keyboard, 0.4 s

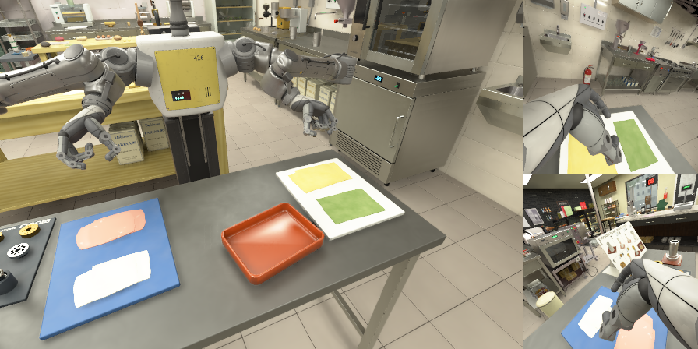R -381 323 518, 50 68 -53, -73 0 -68, 25, tips 15 21 122, 17 77 123, 6 47 80, -10 43 71. L 187 367 749, 20 65 -73, -95 -5 -30, 22, tips 15 -23 122, 17 -75 123, 7 -47 80, -11 -44 71. Base. Camera 550, 0 57 82, 100 1 0

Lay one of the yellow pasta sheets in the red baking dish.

R> a59 f42 s17 i6 e10 j4 x1 thumb 0 3 0 index -1 1 1 middle 0 0 1 ring -1 0 0 L> a36 f34 s17 i9 q5 l1 index 0 1 -1 middle 0 0 1 ring 0 0 1
